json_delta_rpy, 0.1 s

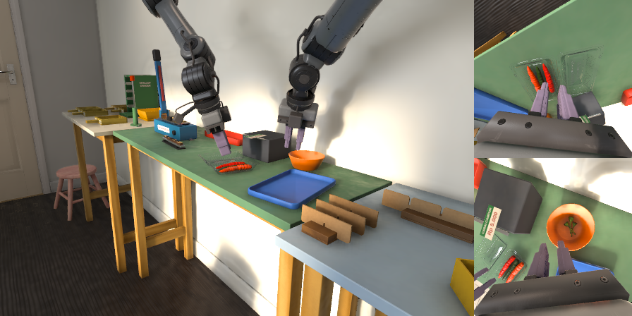R 479 16 81, 24 31 -92, 58 -81 -12, 21. L 333 140 61, 37 -5 -93, 55 82 17, 21. Base. Camera -158 -547 276, 59 76 -28, 79 -61 1

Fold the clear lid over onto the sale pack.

{"right": {"position": {"x": -11.8, "y": 2.5, "z": -1.9}, "rotation": {"roll": 1.7, "pitch": 1.8, "yaw": -3.0}}, "left": {"position": {"x": -2.7, "y": 5.5, "z": -0.1}, "rotation": {"roll": 1.7, "pitch": -1.5, "yaw": -3.8}}}
